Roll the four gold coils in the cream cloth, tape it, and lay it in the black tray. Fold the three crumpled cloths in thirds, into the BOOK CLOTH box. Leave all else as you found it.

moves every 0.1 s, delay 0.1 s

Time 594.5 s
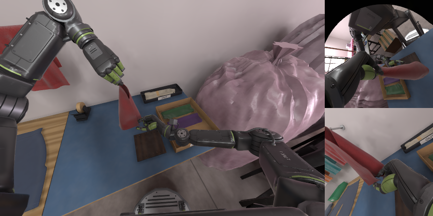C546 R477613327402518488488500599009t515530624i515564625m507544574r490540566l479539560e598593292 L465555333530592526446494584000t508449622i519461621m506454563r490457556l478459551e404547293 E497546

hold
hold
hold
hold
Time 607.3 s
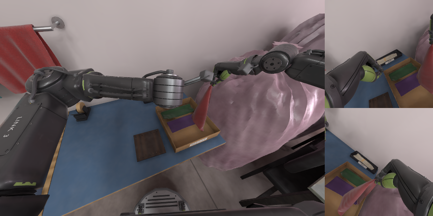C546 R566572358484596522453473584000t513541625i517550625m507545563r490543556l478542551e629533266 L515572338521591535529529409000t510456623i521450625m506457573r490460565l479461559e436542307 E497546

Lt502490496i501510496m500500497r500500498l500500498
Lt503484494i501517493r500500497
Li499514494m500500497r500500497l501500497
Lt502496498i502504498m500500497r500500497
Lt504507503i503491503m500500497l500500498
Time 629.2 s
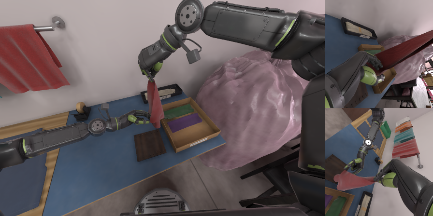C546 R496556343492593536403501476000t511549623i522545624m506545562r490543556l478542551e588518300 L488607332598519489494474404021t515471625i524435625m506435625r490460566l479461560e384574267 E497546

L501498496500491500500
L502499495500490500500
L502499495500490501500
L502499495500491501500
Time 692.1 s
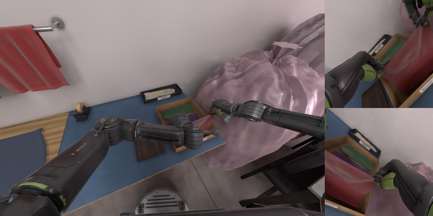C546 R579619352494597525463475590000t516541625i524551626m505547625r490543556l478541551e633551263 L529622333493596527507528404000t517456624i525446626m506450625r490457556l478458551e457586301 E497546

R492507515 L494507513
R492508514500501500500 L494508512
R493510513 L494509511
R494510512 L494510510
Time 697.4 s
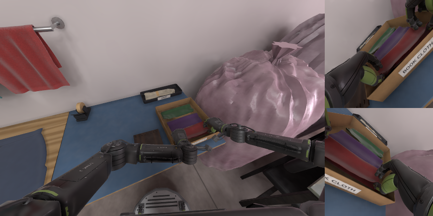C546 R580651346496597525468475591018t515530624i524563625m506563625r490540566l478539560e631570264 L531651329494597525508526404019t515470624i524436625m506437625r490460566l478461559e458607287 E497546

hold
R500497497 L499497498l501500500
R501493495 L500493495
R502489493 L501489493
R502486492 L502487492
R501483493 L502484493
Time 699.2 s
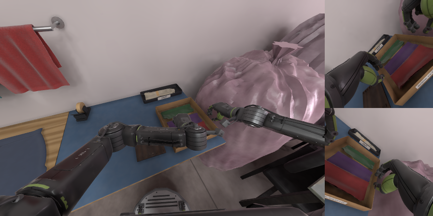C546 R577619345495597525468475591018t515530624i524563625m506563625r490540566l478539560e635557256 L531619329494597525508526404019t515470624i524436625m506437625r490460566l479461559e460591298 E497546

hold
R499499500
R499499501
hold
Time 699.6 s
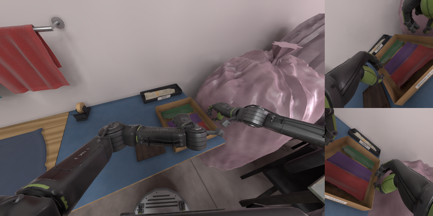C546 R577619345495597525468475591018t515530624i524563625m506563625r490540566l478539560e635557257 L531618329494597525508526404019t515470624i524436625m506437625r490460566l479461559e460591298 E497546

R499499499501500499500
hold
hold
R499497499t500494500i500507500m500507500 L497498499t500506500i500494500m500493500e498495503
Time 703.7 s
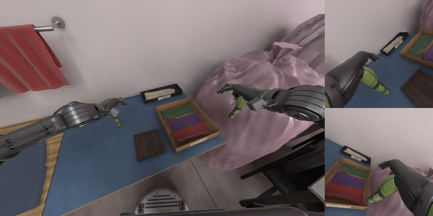C546 R574579331486594532485466593096t516488623i524606624m506606625r490540566l478539560e639552240 L455602338518595525497526403096t515512623i524394624m506394625r490460566l479461559e380571262 E497546

hold
L500499499
hold
hold
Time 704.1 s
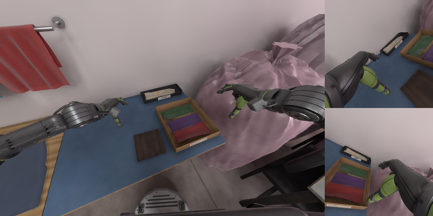C546 R574579330486594532485466593096t516488623i524606624m506606625r490540566l478539560e639552240 L455602338518595525497526403096t515512623i524394624m506394625r490460566l479461559e380572262 E497546

hold
hold
hold
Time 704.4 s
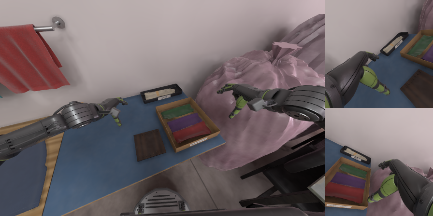C546 R574579330486594532485466593096t516488623i524606624m506606625r490540566l478539560e639552240 L455602338518595525497526403096t515512623i524394624m506394625r490460566l479461559e380572262 E497546

hold
hold
hold
hold
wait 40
done
